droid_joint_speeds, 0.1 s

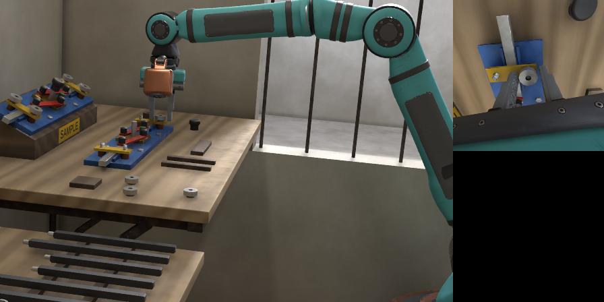R joints -2 24 76 0 80 -102, 893 32 47, 1 0 -100, -97 -25 -1, 35. Camera 250 1839 447, 24 -94 -24, -96 -26 7

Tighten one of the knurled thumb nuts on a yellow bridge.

[-0.01, 0.02, -0.02, -0.01, 0.04, -1.94, 0.68]
